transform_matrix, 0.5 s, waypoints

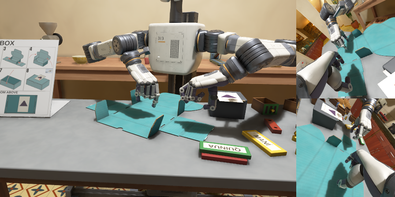R 547 101 54, -1 -5 -100, 22 98 -5, 44, tips 15 4 125, 15 82 126, 6 44 75, -10 40 66, -21 39 59. L 552 283 66, 4 -20 -98, -18 96 -21, 30, tips 15 -16 107, 16 -78 108, 6 -43 75, -10 -40 66, -22 -39 60. Base. Camera 1151 444 287, -83 -46 -31, -49 87 1
right matrix: -0.976 0.216 -0.011 0.547 0.217 0.975 -0.047 0.101 0.001 -0.048 -0.999 0.054; gripper: 0.044; thumb: 0.015 0.004 0.125; index: 0.015 0.082 0.126; middle: 0.006 0.044 0.075; ring: -0.010 0.040 0.066; little: -0.021 0.039 0.059
left matrix: -0.982 -0.182 0.044 0.552 -0.187 0.961 -0.204 0.283 -0.005 -0.208 -0.978 0.066; gripper: 0.030; thumb: 0.015 -0.016 0.107; index: 0.016 -0.078 0.108; middle: 0.006 -0.043 0.075; ring: -0.010 -0.040 0.066; little: -0.022 -0.039 0.060
base: 0.000 0.000 0.000

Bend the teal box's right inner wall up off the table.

right matrix: -0.983 0.181 -0.026 0.553 0.183 0.978 -0.099 0.102 0.007 -0.102 -0.995 0.042; gripper: 0.036; thumb: 0.015 0.012 0.125; index: 0.015 0.079 0.126; ring: -0.010 0.040 0.067
left matrix: -0.997 -0.073 0.019 0.573 -0.075 0.985 -0.157 0.313 -0.008 -0.158 -0.987 0.036; gripper: 0.029; thumb: 0.015 -0.016 0.106; index: 0.015 -0.078 0.107; ring: -0.010 -0.041 0.066; little: -0.021 -0.039 0.059
